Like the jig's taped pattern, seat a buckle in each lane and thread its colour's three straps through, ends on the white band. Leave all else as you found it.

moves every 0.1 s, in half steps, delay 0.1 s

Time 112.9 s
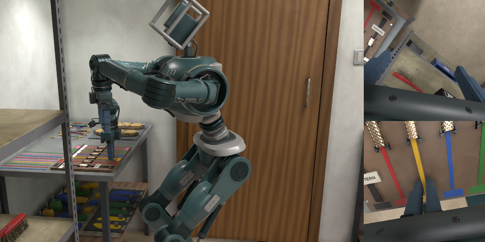C515 R426642633500600500511500599008e405553697 L432590574500600500533500406110e483550520

hold
R502500501500500500508
hold
hold
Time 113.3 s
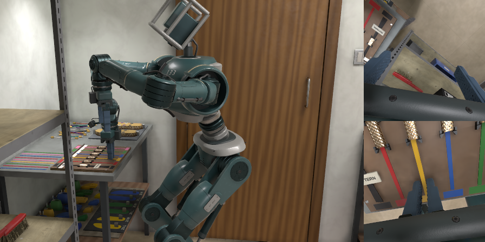C515 R426642633500600500511500599015e405552697 L432590574500600500533500406110e483550520

hold
R498498499
R485488502
R472478504
R466474509
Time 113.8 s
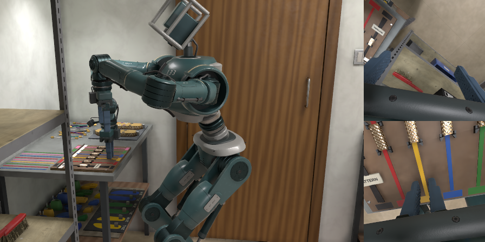C515 R424641633500600500511500599016e405552698 L433590574500600500533500406110e483550520

R465474513
R466478517
R463484521500502500500
R439490531
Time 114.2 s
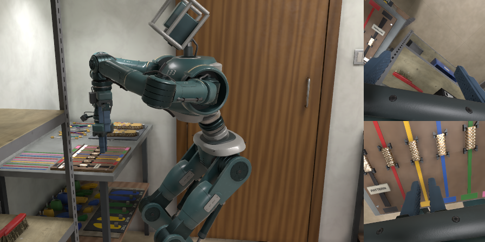C515 R416636636500600500511500599016e406549703 L433590574500600500533500406110e483550520

R412494540
R393498547
R384500550e507506535
R380502551e505508526
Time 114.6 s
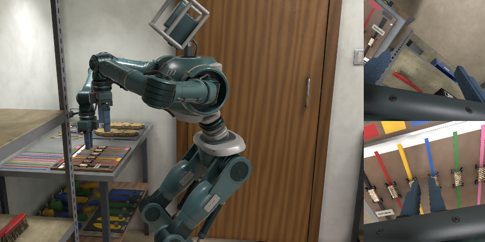C515 R397635644501600500512500599016e407550713 L433590574500600500533500406110e483550520

R380502551499502502500e502512515
R386508549
R398514544
R427518531502500501500
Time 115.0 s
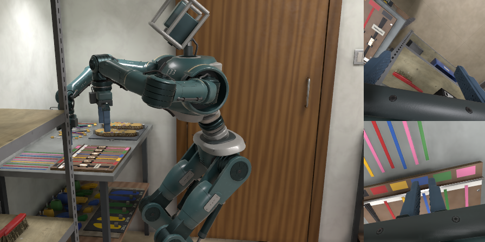C515 R373636655500600499513501599016e408553716 L433590574500600500533500406110e483550520

R453516520
R477510508
hold
hold
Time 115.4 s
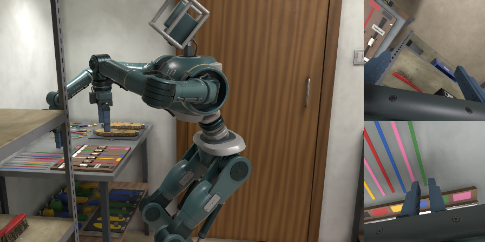C515 R364638658500600500513500599016e407557714 L432590574500600500533500406110e483550520

hold
R500512500
R498524501
R499530502
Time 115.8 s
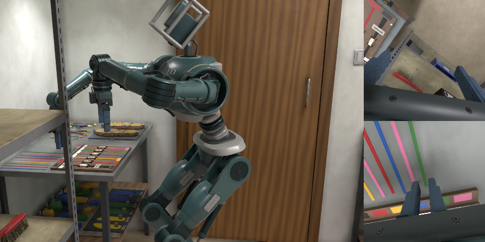C515 R364640658500600500513500599016e407557714 L433590574500600500533500406110e483550520

R500528500
R500522500
R500516500
R500508500
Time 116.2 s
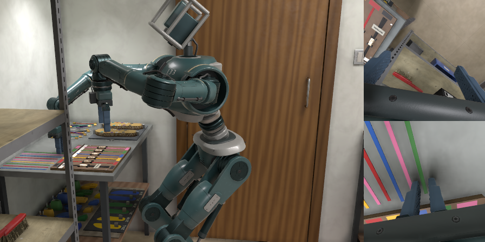C515 R364645659500600500513500599016e407560713 L432590574500600500533500406110e483550520

hold
hold
R500502500500500500492
hold
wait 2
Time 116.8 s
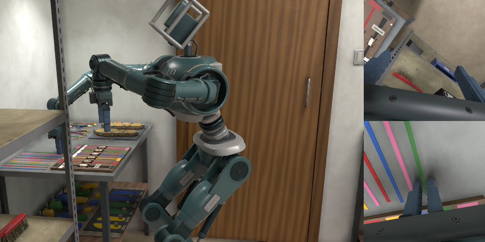C515 R364646659500600500513500599008e407560713 L433590574500600500533500406110e483550520

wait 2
R502486499
R509464498
R518432497
R530410496e511448526
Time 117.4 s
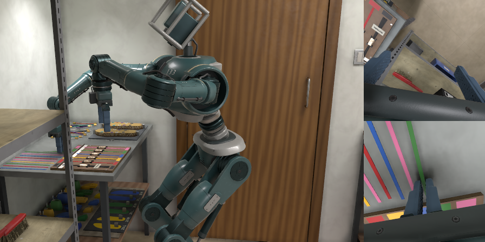C515 R364642658500600500513500599008e407559714 L432590574500600500533500406110e483550520

R548398493e518436532
R567398490
R582404488
R593412489499500498500
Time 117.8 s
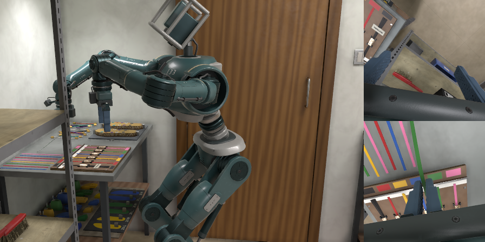C515 R374622657500600500513500599008e410547721 L433590574500600500533500406110e483550520

R606432493
R616452493499500496500
R624474495500500494500e519476522
R630490497500498494500e515480515
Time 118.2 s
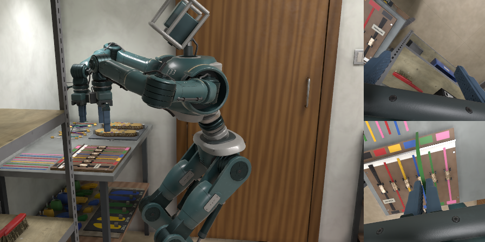C515 R396607656500600500513500599008e415540728 L433590574500600500533500406110e483550520

R629500499500498494500e510486509
R621504497498500491500e504492501
R597510496498500491500e498498491
R569518497500500492500e493504490
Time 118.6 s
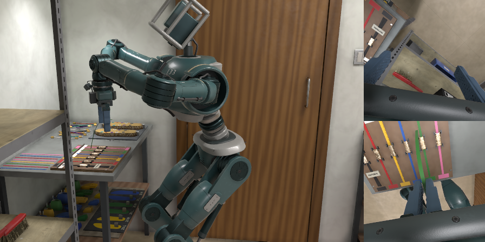C515 R422606656504600499513500599008e418536730 L433590574500600500533500406110e483550520

R545522496500500492500e491508489
R532526497498500491500e492510492
R537544494497500487500e487520488
R552566494497500481500e480536482
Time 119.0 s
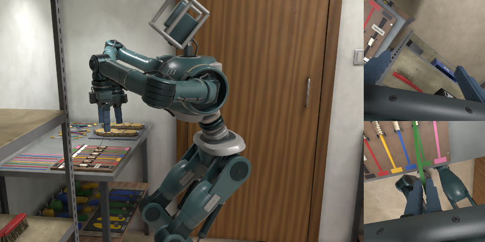C515 R433610655509600499513500599008e416537728 L433590574500600500533500406110e483550520

R560580492496500476500e475548476
R560580492496500476500
R548564493497500481500
R533544495497500487500
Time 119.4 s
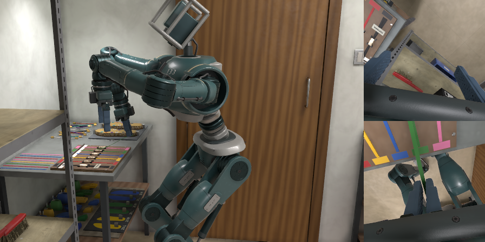C515 R445626654525597497513500599008e411546723 L432590574500600500533500406110e483550520

R515522498
hold
hold
hold
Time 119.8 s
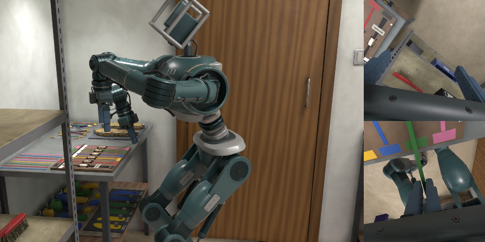C515 R449632653530595496513500599008e410551721 L433590574500600500533500406110e483550520

hold
R511504497
R524510496
R532514497
R532516497
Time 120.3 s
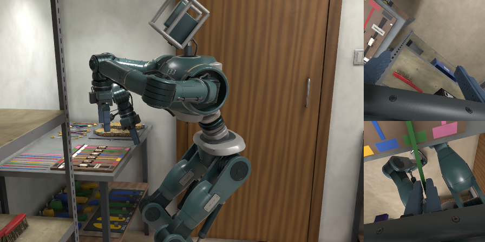C515 R452633652530595496513500599008e409551720 L433590574500600500533500406110e483550520

R519514497499500502500
R502512501501500504500
R489510503501500504500
R481510503500500506500
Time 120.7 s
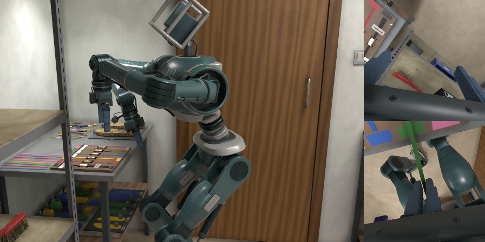C515 R455636652528596496513500599008e408553716 L433590574500600500533500406110e483550520

R472512503502500509500
R463514504503500511500e501492498
R453516505502500515500e502490501
R444516507501500519500e503490503
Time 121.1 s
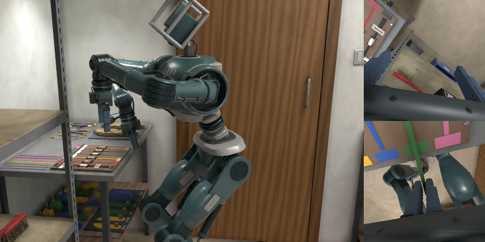C515 R449639653522598498513500599008e408553716 L433590574500600500533500406110e483550520

R450514507502500515500e502498507
R461508506503500511500e501498502
R459506505503500513500e501494502
R448506506501500517500e503490505
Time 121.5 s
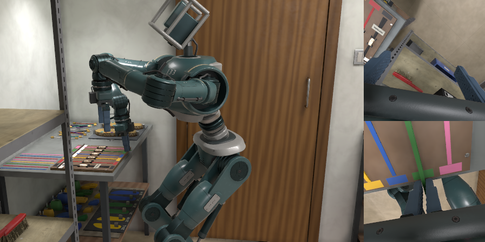C515 R439641654511599499512500599008e408552717 L432590574500600500533500406110e483550520

R448506506501500517500e502496507
R457504506503500513500e502506509
R474502503502500509500e501510511
Re500504506
